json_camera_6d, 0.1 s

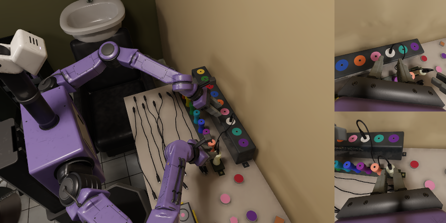R 175 164 982, 67 12 73, 52 62 -59, 20. L 215 -8 1051, 75 49 44, -15 78 -61, 38. Base. Camera 1006, -10 -63 -77
{"right": {"position": [0.175, 0.164, 0.982], "rotation": [0.522, -0.776, -0.354, 0.523, 0.619, -0.586], "gripper": 0.020}, "left": {"position": [0.215, -0.008, 1.051], "rotation": [0.645, -0.391, -0.657, -0.150, 0.778, -0.610], "gripper": 0.038}, "base": [0.000, 0.000, 0.000]}

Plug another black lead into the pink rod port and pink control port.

{"right": {"position": [0.154, 0.161, 0.961], "rotation": [0.506, -0.828, -0.241, 0.582, 0.534, -0.614], "gripper": 0.020}, "left": {"position": [0.156, -0.041, 1.036], "rotation": [0.735, -0.195, -0.650, -0.243, 0.819, -0.520], "gripper": 0.038}, "base": [0.000, 0.000, 0.000]}
